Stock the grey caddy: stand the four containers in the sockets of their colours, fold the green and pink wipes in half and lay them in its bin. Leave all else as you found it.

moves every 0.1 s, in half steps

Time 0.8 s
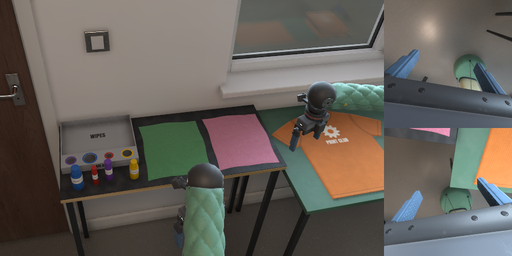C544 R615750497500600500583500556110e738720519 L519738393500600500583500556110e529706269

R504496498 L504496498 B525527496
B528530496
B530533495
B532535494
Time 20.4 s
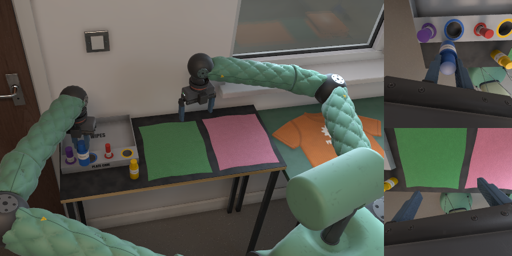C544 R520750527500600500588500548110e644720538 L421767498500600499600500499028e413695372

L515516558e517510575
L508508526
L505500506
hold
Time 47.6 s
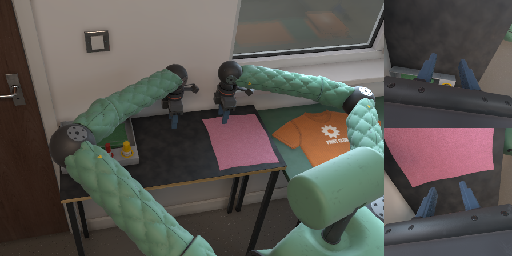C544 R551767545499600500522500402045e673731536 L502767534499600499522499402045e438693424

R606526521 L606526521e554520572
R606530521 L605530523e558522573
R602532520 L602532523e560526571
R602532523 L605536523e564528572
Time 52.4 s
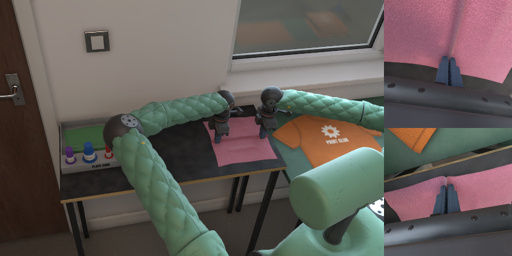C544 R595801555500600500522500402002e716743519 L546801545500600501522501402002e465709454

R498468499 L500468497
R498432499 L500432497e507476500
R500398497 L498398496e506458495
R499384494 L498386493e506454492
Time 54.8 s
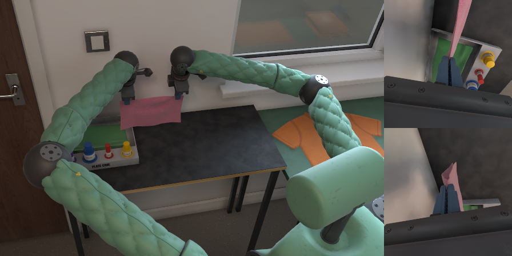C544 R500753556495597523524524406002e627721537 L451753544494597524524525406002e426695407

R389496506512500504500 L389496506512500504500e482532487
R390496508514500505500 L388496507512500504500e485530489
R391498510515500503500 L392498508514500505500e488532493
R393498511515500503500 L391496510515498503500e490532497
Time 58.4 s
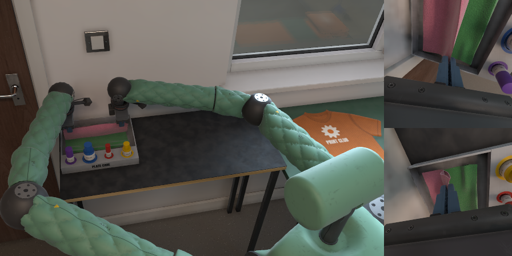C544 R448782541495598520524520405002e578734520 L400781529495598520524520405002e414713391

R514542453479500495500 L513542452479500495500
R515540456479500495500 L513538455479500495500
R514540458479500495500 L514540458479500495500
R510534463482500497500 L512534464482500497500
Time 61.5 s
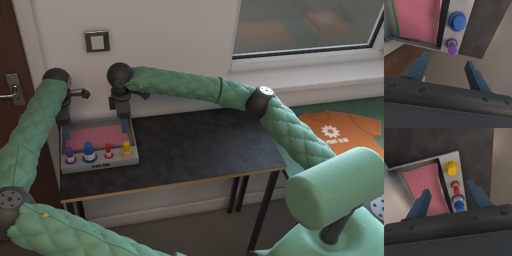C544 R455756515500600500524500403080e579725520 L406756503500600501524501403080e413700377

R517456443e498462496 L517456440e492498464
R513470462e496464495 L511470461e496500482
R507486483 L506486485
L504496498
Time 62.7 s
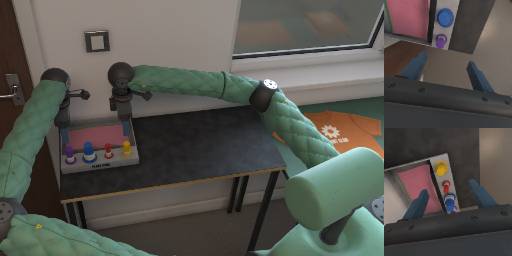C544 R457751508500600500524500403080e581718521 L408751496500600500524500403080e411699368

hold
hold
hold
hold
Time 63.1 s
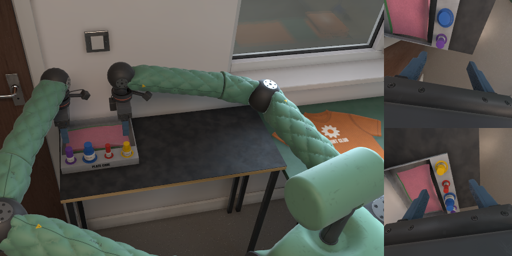C544 R457751508500600500524500403080e581718521 L408751496500600500524500403080e411699368

hold
hold
hold
hold
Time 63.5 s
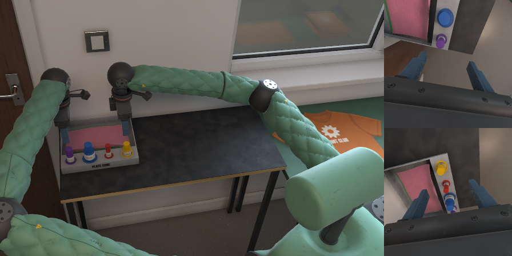C544 R457751508500600500524500403080e581718521 L408751496500600500524500403080e411699368

done
